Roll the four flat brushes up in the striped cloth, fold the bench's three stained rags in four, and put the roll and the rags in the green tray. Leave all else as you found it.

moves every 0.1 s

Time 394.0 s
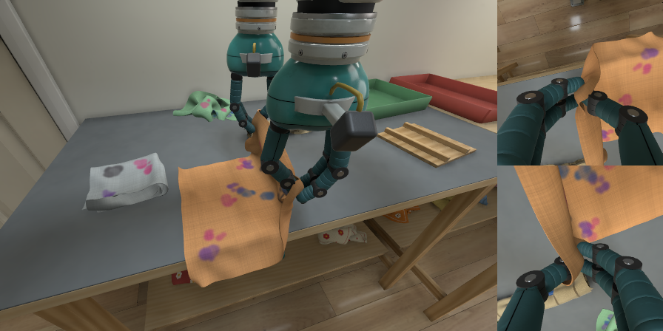C538 R501544341500600500400500501000t500495647i512505648m488504648e563460306 L513544297500600500400500499000t500505644i512496646m488494647e469434267 E485538

R478496494500498499500e481496499 L479497491
R479500494501498497500 L480501491500498497500
R480504494502498495500 L481505491500497494500
R481505494503498495500 L481507492501497493500
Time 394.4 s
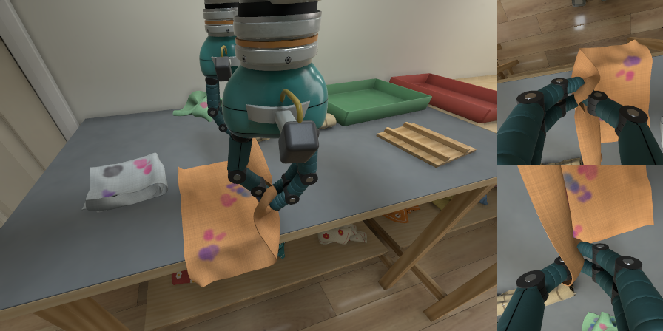C538 R492545338505600502400505498000t500495647i512505648m488504648e554460305 L505545294506600501400506495000t500505644i512496646m488494647e463429267 E485538

R481506495503498494500 L481507492501497492500
R481506495503497494500 L481507491501497492500
R481506494503497494500 L481508491501497492500
R484508495503498494500 L485509492501498492500
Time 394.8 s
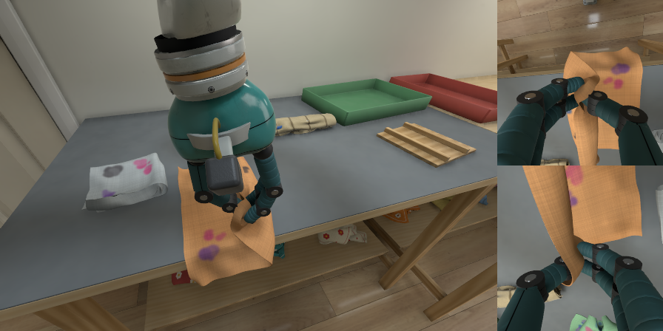C538 R485547335514599506401514494000t500495647i512505648m488504648e542462303 L497548291517598504402518491000t500505644i512496646m488494647e454427267 E485538

R487510497503499494500 L488510492501499493500
R489510497504499494500 L488511493501499493500
R489510497504499494500 L489511494501498492500
R489510497503499494500 L489511493501498492500
